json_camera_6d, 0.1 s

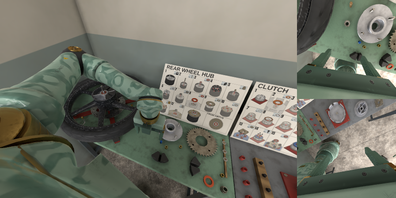R 531 242 25, 0 70 71, 82 41 -40, 110. L 3 151 489, -1 71 71, 95 22 -21, 92. Base. Head 35 45. Camera 570, 0 -71 -71
{"right": {"position": [0.531, 0.242, 0.025], "rotation": [0.573, -0.587, 0.573, 0.820, 0.406, -0.404], "gripper": 0.110}, "left": {"position": [0.003, 0.151, 0.489], "rotation": [0.303, -0.671, 0.677, 0.953, 0.220, -0.209], "gripper": 0.092}, "base": [0.000, 0.000, 0.000], "head": [0.610, 0.785]}

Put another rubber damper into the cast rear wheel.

{"right": {"position": [0.531, 0.242, 0.025], "rotation": [0.573, -0.587, 0.573, 0.820, 0.407, -0.403], "gripper": 0.110}, "left": {"position": [0.033, 0.198, 0.482], "rotation": [0.291, -0.670, 0.683, 0.957, 0.205, -0.207], "gripper": 0.092}, "base": [0.000, 0.000, 0.000], "head": [0.607, 0.786]}
